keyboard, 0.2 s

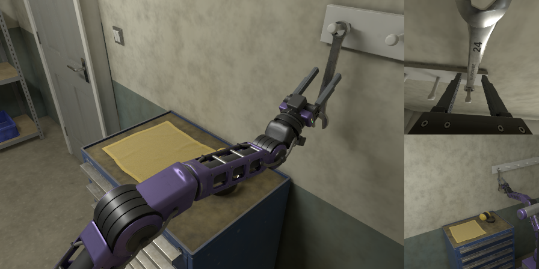R 299 306 727, 62 -52 59, -68 2 74, 48. Camera 1698, -1 55 84, 100 1 0

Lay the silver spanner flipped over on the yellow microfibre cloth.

> d7 r2 w6 x2
